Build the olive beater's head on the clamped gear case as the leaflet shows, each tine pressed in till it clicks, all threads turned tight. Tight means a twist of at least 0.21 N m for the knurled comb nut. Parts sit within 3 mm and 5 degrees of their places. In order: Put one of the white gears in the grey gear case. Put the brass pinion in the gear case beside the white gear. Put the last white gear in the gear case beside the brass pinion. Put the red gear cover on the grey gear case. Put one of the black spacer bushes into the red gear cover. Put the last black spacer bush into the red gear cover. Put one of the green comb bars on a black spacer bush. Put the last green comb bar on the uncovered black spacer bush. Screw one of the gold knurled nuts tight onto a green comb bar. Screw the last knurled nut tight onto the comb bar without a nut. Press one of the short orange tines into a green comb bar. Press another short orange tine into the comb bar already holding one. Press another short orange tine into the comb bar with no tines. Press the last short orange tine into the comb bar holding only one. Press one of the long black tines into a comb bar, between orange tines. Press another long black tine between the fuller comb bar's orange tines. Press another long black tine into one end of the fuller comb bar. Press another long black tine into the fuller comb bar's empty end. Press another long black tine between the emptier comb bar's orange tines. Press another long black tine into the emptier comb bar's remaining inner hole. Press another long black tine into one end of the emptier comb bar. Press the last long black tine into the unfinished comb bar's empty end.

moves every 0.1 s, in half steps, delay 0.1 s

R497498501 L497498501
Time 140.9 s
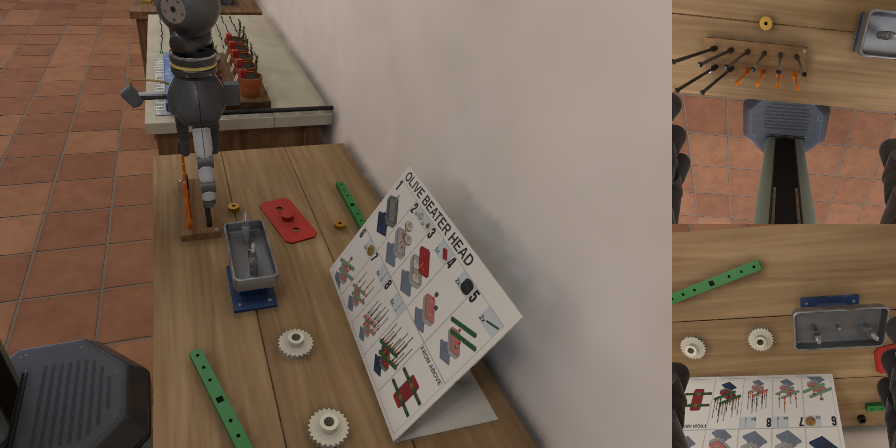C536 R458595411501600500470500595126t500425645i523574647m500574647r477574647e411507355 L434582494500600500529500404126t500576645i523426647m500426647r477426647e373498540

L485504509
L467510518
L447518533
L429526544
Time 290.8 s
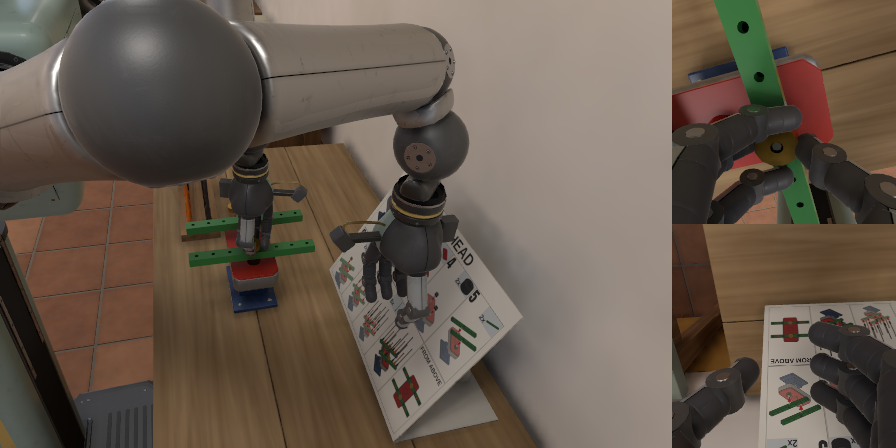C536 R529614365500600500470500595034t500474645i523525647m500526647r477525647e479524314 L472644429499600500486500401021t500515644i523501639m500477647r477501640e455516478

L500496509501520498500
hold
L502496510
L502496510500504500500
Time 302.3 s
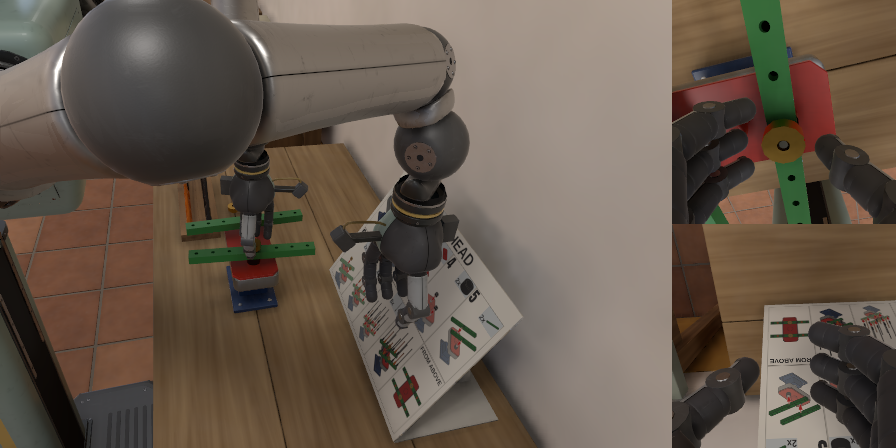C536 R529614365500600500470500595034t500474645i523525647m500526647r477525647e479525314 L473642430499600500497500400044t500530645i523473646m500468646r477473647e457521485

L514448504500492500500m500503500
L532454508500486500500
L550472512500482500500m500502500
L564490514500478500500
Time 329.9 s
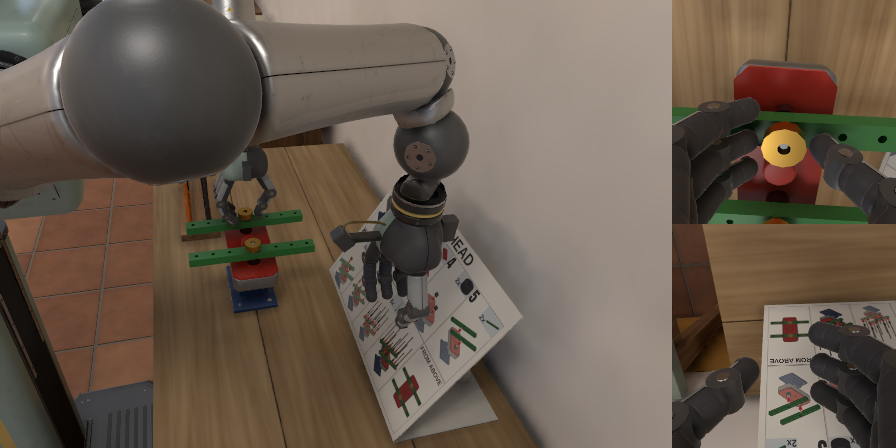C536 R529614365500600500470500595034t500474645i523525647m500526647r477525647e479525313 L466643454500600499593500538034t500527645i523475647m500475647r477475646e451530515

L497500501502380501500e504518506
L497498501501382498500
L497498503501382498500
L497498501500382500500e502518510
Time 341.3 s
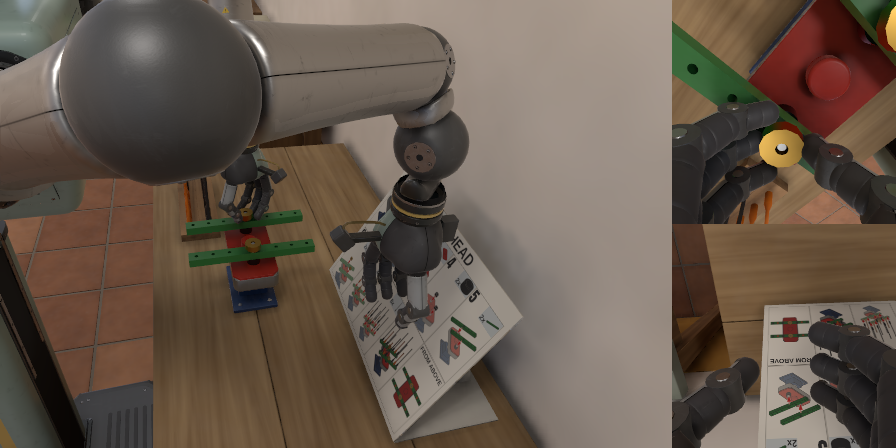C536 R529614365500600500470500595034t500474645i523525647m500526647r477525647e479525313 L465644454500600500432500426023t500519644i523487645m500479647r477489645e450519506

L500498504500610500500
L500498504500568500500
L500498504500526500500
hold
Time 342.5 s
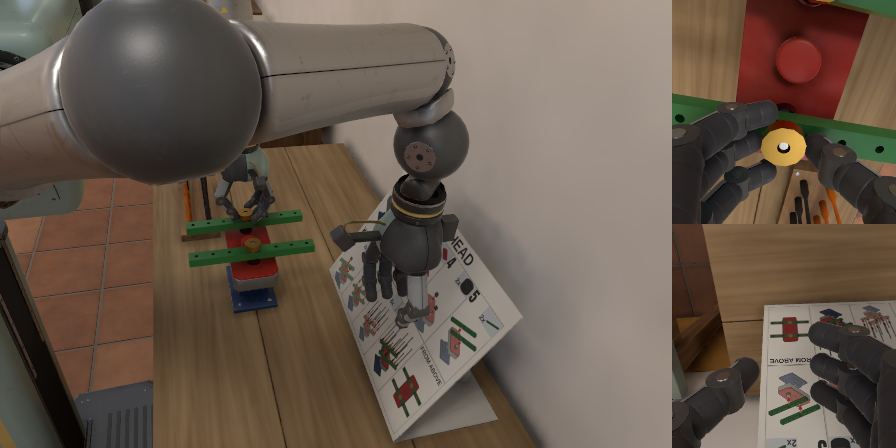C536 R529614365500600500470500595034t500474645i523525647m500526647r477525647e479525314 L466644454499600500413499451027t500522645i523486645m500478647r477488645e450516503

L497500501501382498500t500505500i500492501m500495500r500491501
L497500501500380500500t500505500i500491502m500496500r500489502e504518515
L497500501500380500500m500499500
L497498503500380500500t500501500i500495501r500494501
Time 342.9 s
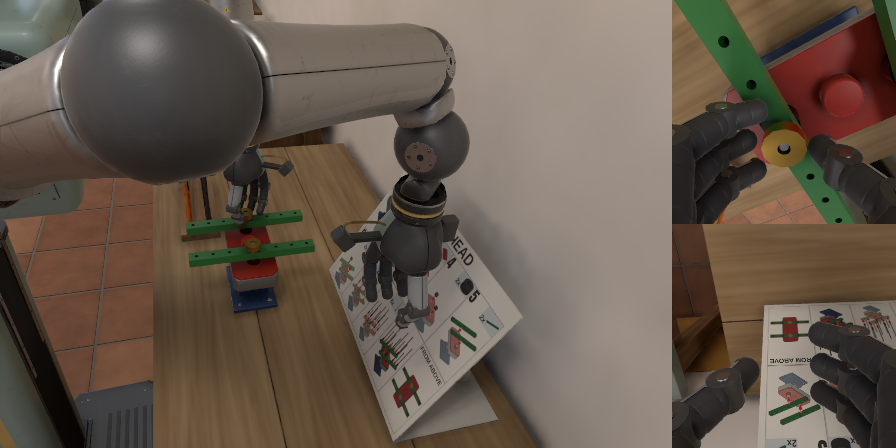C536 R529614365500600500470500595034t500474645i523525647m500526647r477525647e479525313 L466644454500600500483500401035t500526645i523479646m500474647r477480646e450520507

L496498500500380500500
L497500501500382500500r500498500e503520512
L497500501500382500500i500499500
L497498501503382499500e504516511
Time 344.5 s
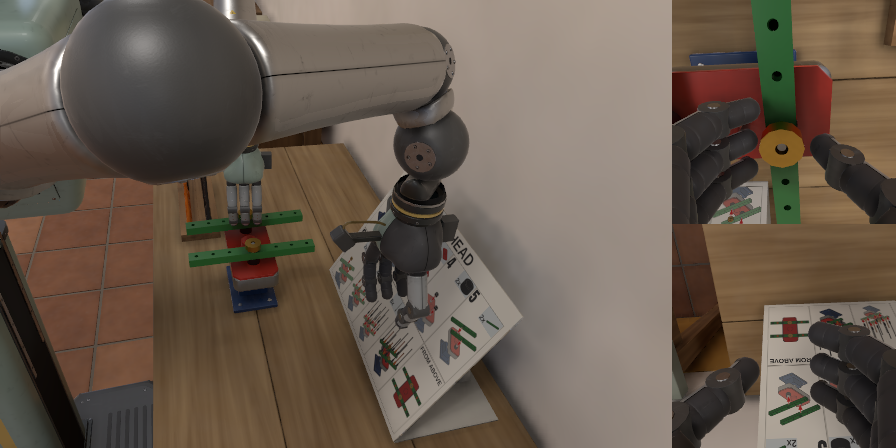C536 R529614365500600500470500595034t500474645i523525647m500526647r477525647e479525313 L466644454500600500473500596035t500527645i523475646m500474647r477475646e452536518

L497500501500380500500e502516505
L497498503500382500500
L497498501500388500500
L497500501500430500500
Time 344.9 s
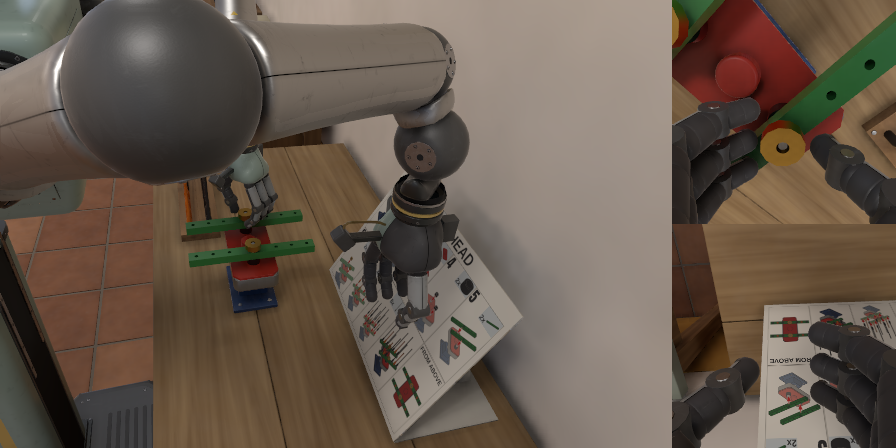C536 R529614365500600500470500595034t500474645i523525647m500526647r477525647e479525313 L466643454500600500408500540035t500527645i523475646m500474647r477475646e452540519

L497500501500474500500
L497498501
hold
Lt500499500i500501500m500503499r500501500
L497500501501504498500t500496500i500505500m500506499r500505500
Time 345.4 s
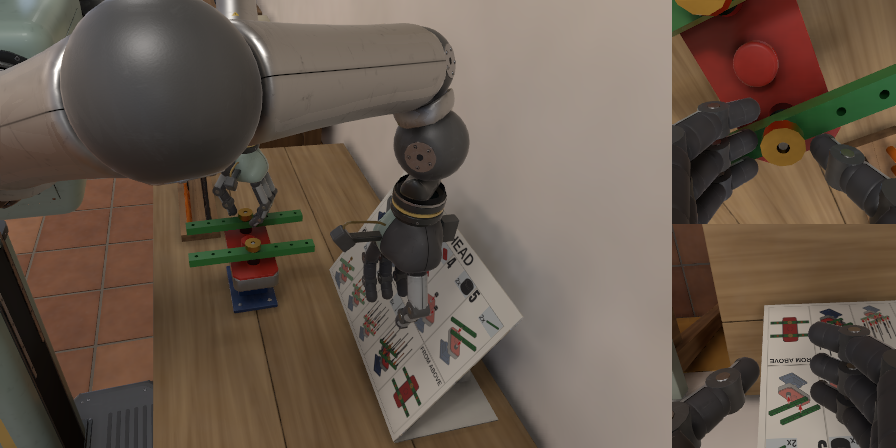C536 R529614365500600500470500595034t500474645i523525647m500526647r477525647e479525313 L466644454499600500402499520035t500527645i523475646m500474647r477475646e452542520

L497500501501508498500t500492500
L497498501500510500500t500491500i500505500m500505500r500505500
L497498501500518500500t500496500i500505500m500499500r500505500e500490496
L497498501500554500500t500501500i500505500r500505500
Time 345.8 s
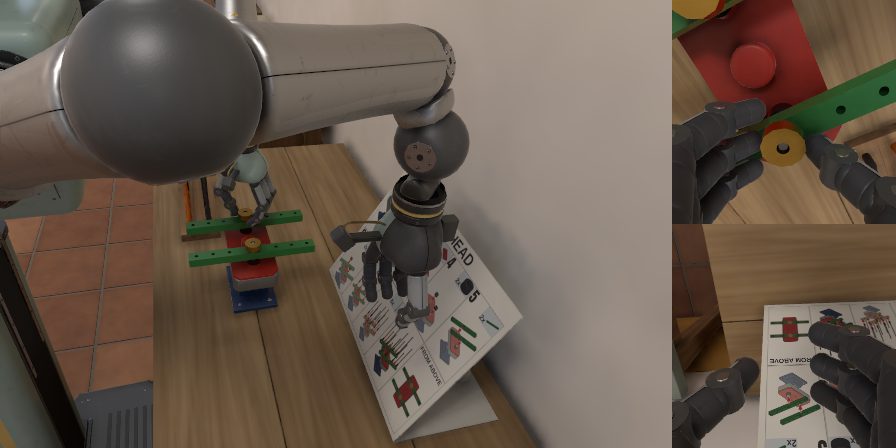C536 R529614365500600500470500595034t500474645i523525647m500526647r477525647e479525313 L466644454500600500403500525026t500522645i523480646m500478647r477480646e452542520

L497498501500592500500t500498499i500501500m500502499r500501500
L499500502499606502500t500492497i500502499m500505499r500501499e499484493
L499500502499610502500t500487495i500503498m500508498r500503498
L499498502498612499500
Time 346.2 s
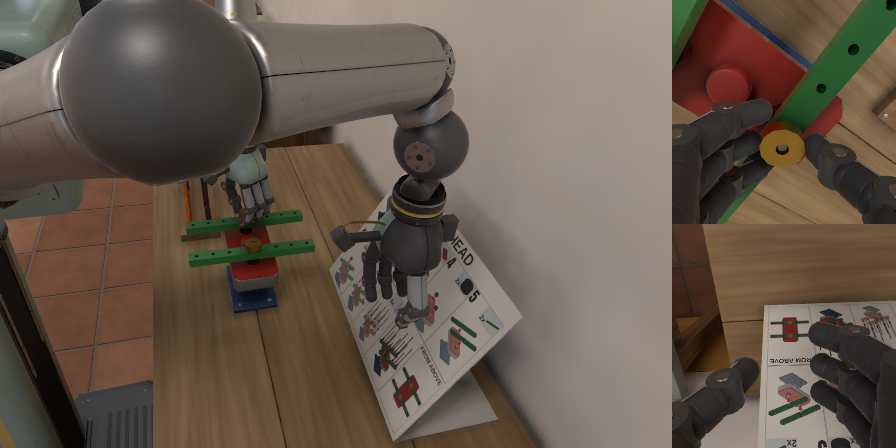C536 R529614365500600500470500595034t500474645i523525647m500526647r477525647e479525313 L466644454500600501432499573026t500521645i523483646m500477646r477483646e452538518

L498498499498612499500t500488496i500503499m500509498r500503499
L498498499500610500500e500482491
L498498499500610500500
L496498498500612500500m500510498r500501500
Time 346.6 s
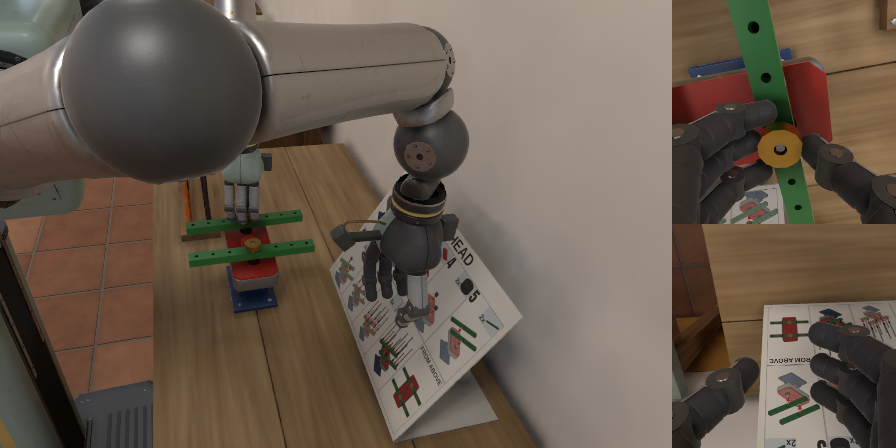C536 R529614365500600500470500595034t500474645i523525647m500526647r477525647e479525313 L466644455500600500508500600024t500519644i523486645m500477647r477486645e452535517

L496498498500612500500m500511497e500482491
L496498498500612500500
L495498497500610500500i500501500
L494498499499612502500e498484490
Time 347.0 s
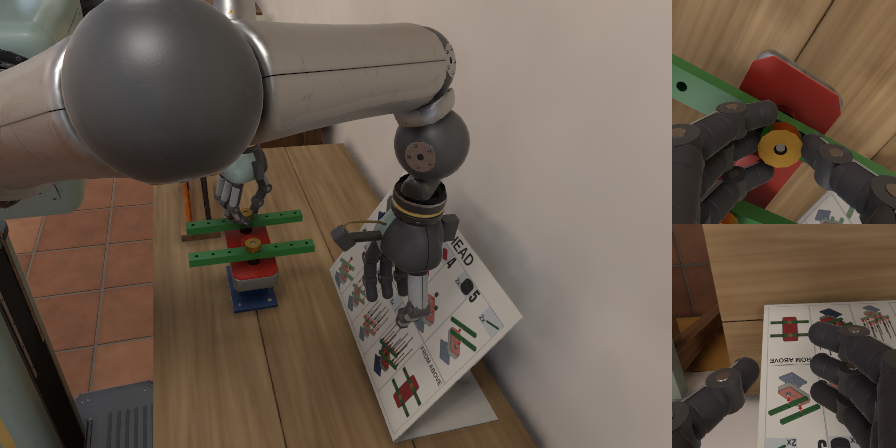C536 R529614365500600500470500595034t500474645i523525647m500526647r477525647e479525313 L466644454501600500579499561024t500519644i523487645m500477647r477487645e452532515

L494498499499604502500
L494498499500564500500
L493498501500524500500
hold
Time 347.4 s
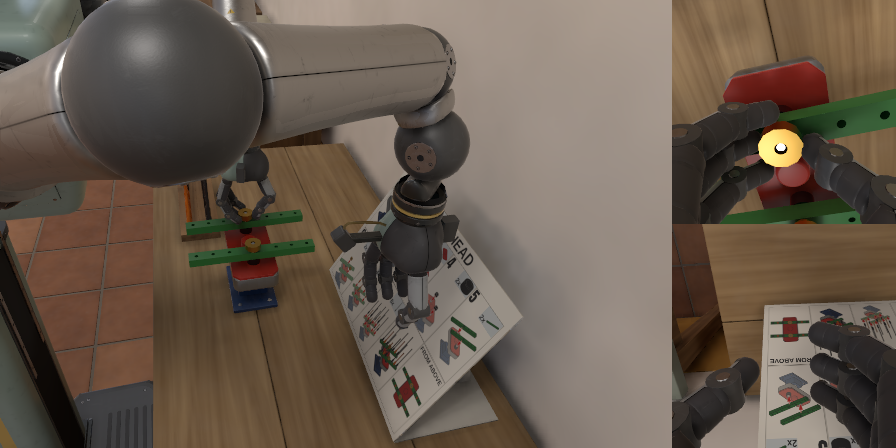C536 R529614365500600500470500595034t500474645i523525647m500526647r477525647e479525313 L466644454500600500600500495024t500520644i523488645m500478647r477487645e451529513

hold
L493498501500500500500t500485494i500502499m500512496r500502499
L493498501500502500500t500475488i500507497m500518494r500508497
L493498501500504500500t500468482i500512495m500522492r500512495
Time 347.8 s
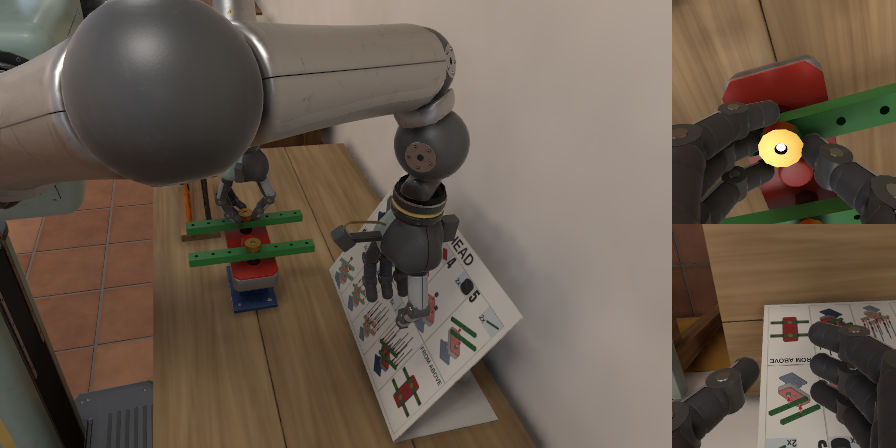C536 R529614365500600500470500595034t500474645i523525647m500526647r477525647e479525313 L466644454500600500600500494024t500519644i523488644m500478647r477488644e451529513

L493498501500504500500m500523492
L490498502500506500500t500469483m500525491r500507497
L490496502499512502500m500527490
L488498501499534502500r500502500
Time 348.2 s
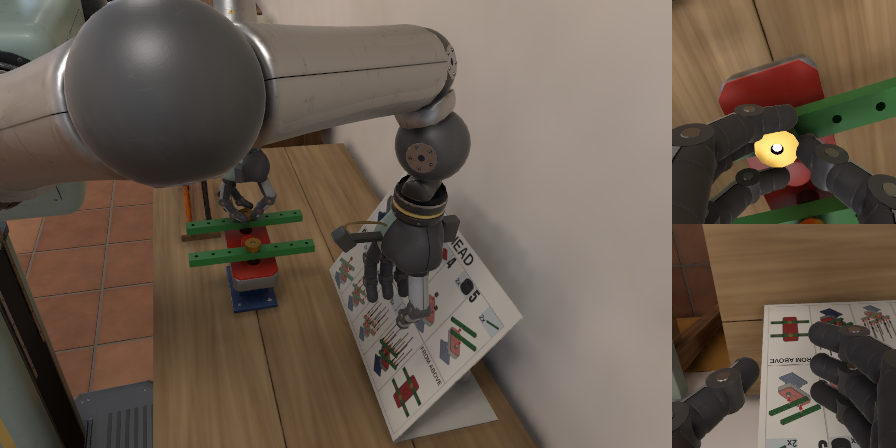C536 R530614365500600500470500595034t500474645i523525647m500526647r477525647e479525313 L467644454500600500599500489022t500516643i523499640m500476647r477499640e451529513

L488498503500558500500t500471484i500501500e499488493
L488498503500568500500e498484495
L488498503500570500500m500528489e498488495
L489498506500572500500e498490495
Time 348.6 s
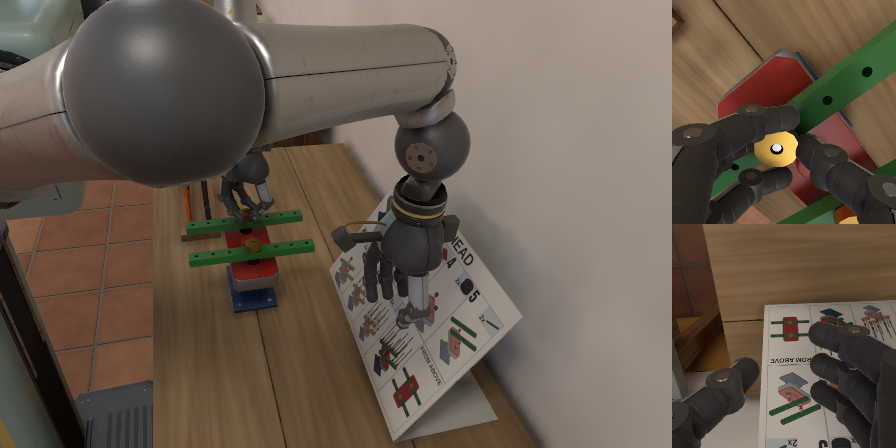C536 R530614365500600500470500595034t500474645i523525647m500526647r477525647e479525313 L467644454500600500586500449022t500516643i523500640m500476647r477500640e451527512

L489498506500566500500e498490495
L490498507500540500500
hold
L491498509500502500500
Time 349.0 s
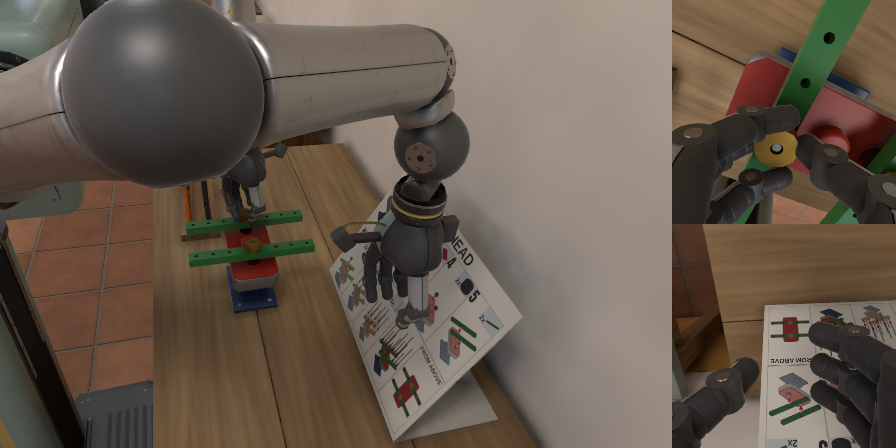C536 R529614365500600500470500595034t500474645i523525647m500526647r477525647e479525313 L467644453500600500561500420022t500516643i523500640m500476647r477500640e451525510

hold
hold
L491498509500536500500
L491498509500574500500
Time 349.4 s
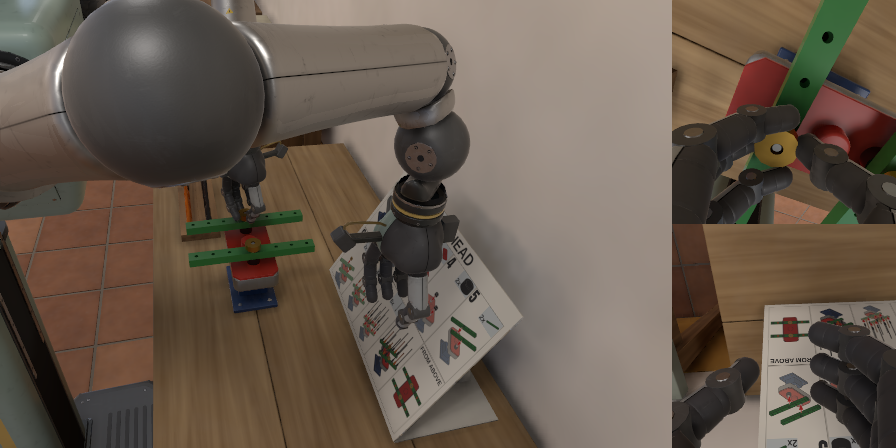C536 R529614365500600500470500595034t500474645i523525647m500526647r477525647e479525313 L466644453500600499551499414022t500516643i523500640m500476647r477500640e451524510

L491498509502588501500e498482486
L493498510502588501500
L493498510500590500500
L495496511500582500500
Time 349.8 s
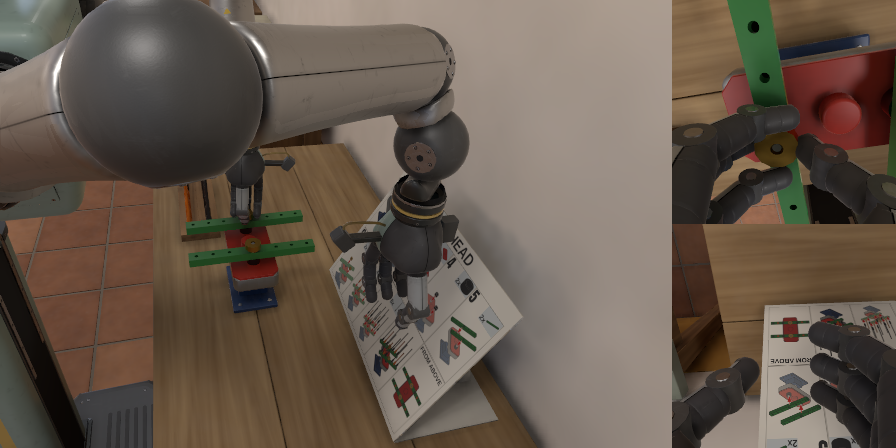C536 R529614365500600500470500595034t500474645i523525647m500526647r477525647e479525313 L466644453499600500496500400022t500516643i523500640m500476647r477500640e451522508

L497498512500552500500t500472485
hold
hold
hold
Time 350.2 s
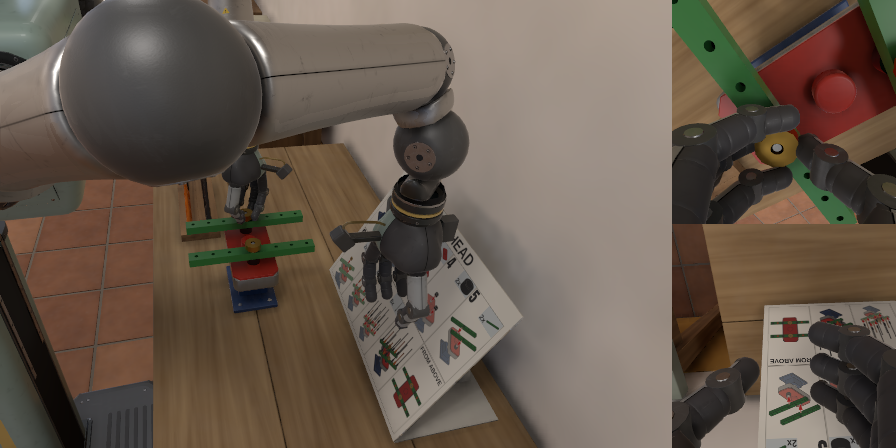C536 R529614365500600500470500595034t500474645i523525647m500526647r477525647e479525314 L465644453500600500465499406022t500516643i523500640m500476647r477500640e450520507

L499498511500530500500
L499496511500560500500e495486491
L499496511501570498500
L500498509501570498500
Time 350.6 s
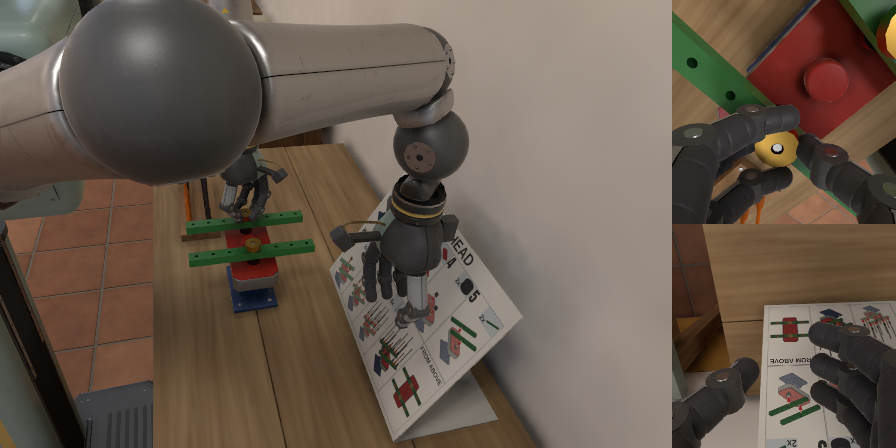C536 R529614365500600500470500595034t500474645i523525647m500526647r477525647e479525314 L465644453499600500440499420022t500516644i523500640m500476647r477500640e450519506

L502498510500572500500
L503496508500568500500m500529488
L505496509500542500500
hold
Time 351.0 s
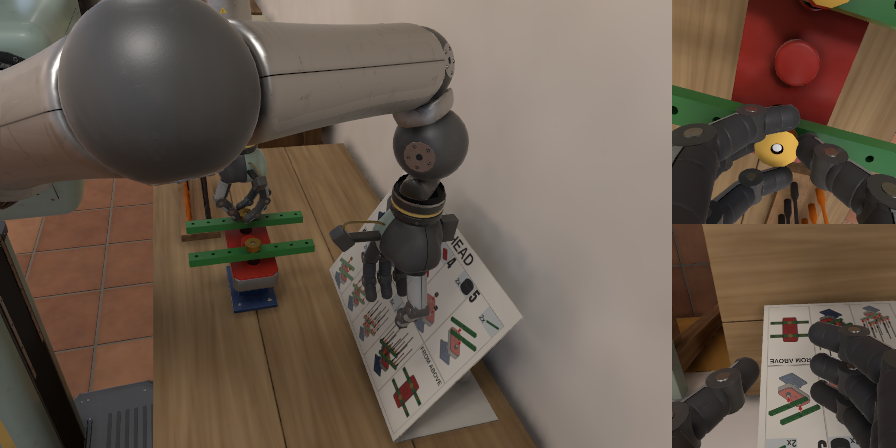C536 R529614365500600500470500595034t500474645i523525647m500526647r477525647e479525314 L465644453499600500409499460023t500516644i523500640m500476647r477500640e450517504

hold
L506496507501500498500
L506498507501504498500
L506496507501524498500e497492492
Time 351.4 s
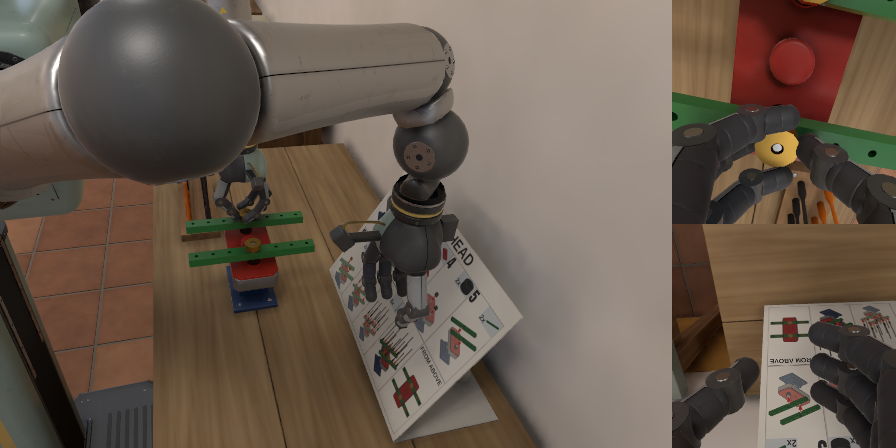C536 R529614365500600500470500595034t500474645i523525647m500526647r477525647e479525314 L465644454499600500408499461022t500516644i523500640m500476647r477500640e450517504

L506496507501542498500e496488489
L506498507500532500500e498492495
L506496507500514500500
Lm500530487
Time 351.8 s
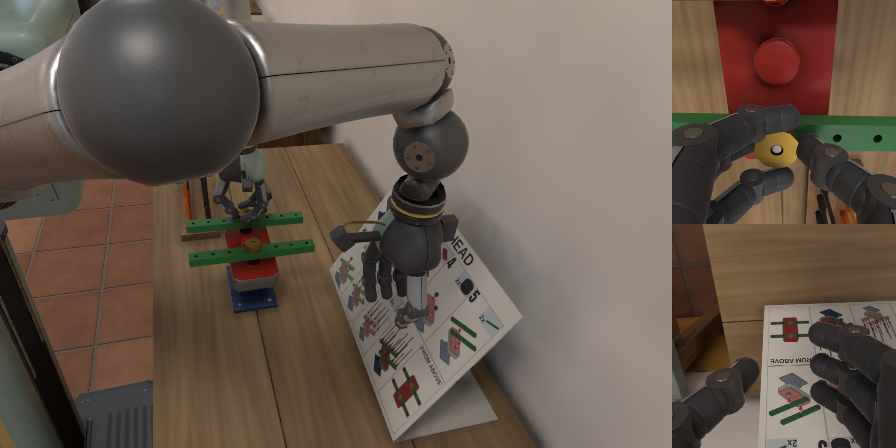C536 R529614365500600500470500595034t500474645i523525647m500526647r477525647e479525314 L465644454499600500402499482023t500516644i523500640m500476647r477501639e449515502

L506498507501500498500
hold
hold
L499500502500500500500
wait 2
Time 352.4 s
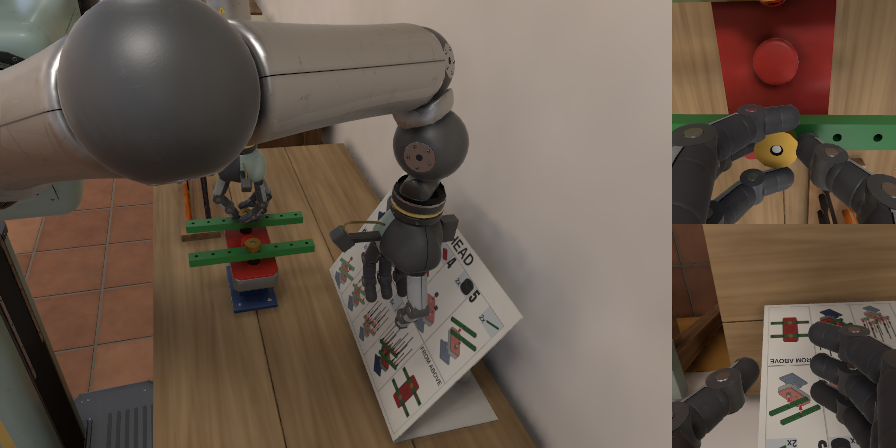C536 R529614365500600500470500595034t500474645i523525647m500526647r477525647e479525314 L464644453499600500402499482023t500516644i523500640m500475647r477501639e449515502

hold
L497498501
hold
Lt500474486m500532486
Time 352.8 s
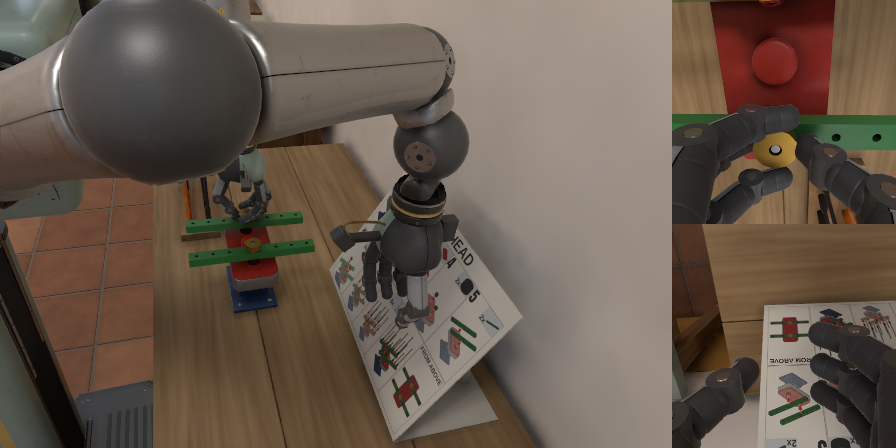C536 R529614365500600500470500595034t500474645i523525647m500526647r477525647e479525314 L464644453499600500402499482023t500515644i523500640m500475647r477500640e449515501

hold
L497498501
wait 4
L503498503500500500500t500485494m500519494
L507498508500498500500t500499500m500502500
Lt500501500i500499500m500499500r500499500
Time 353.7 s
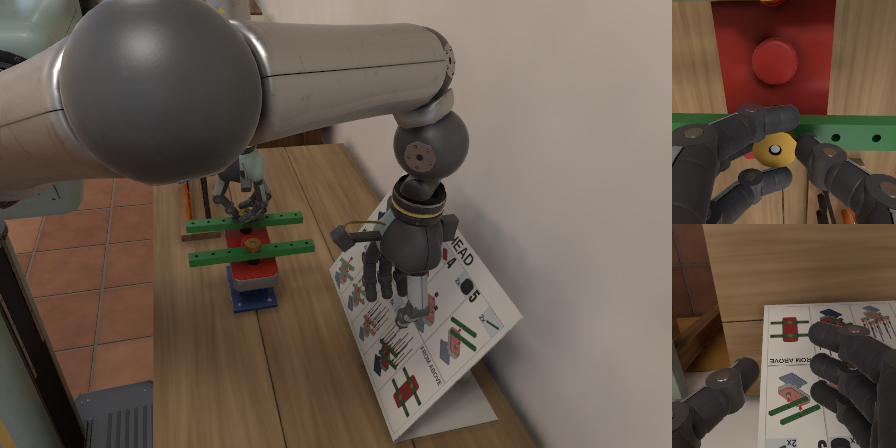C536 R529614365500600500470500595034t500474645i523525647m500526647r477525647e479525313 L464644453499600500402499482023t500516644i523500640m500475647r477500640e449515501

L506498507r500498500
L504498506500498500500t500499499i500498500m500498500r500497501
L502498505501494498500i500498500m500498500r500496501
L500500504501492498500t500501499i500495501m500495500r500493502
